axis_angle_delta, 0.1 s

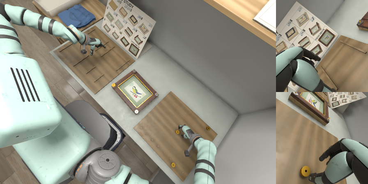R 445 -435 73, 0 0 -100, 52 86 0, 20, tips 12 16 105, 12 62 105, 6 36 63. L 449 287 160, 0 0 -100, -98 18 0, 60, tips 13 10 103, 13 -89 104, 5 -36 62. Base. Camera 183 -228 871, 31 18 -93, 68 -73 8

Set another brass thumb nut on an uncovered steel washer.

right position: 0.0 0.0 -0.2; rotation: 0.04 0.11 0.99 0.5; gripper: 2.1; thumb: 0.0 0.0 0.0; index: 0.0 -0.1 0.0; middle: 0.0 0.0 0.0
left position: 0.0 0.0 0.0; gripper: 6.1; thumb: 0.1 0.0 0.0; index: 0.0 0.0 0.0; middle: 0.0 0.0 0.0
